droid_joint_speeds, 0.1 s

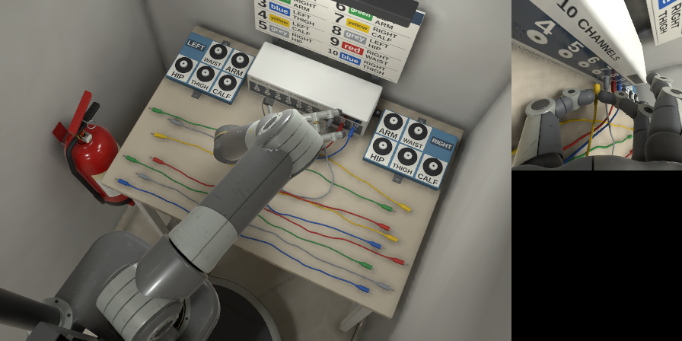R joints 15 78 31 105 62 -93 32, 702 -20 48, 75 -47 -47, 6 -65 76, 4, tips 0 -15 158, 30 93 176, 0 12 161, -30 94 177. Torso joints 947. Base. Camera 61 -271 1470, 29 21 -93, 52 -85 -3

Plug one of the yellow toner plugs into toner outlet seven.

[-0.05, 0.02, 0.03, -0.15, 0.14, 0.05, -0.13, 1.00, 0.000, 0.000, 0.000, 0.000, 0.000, 0.000, 0.000, 0.000, 0.000, 0.000, 0.000, 0.000, 0.000, 0.000, 0.000, 0.00]
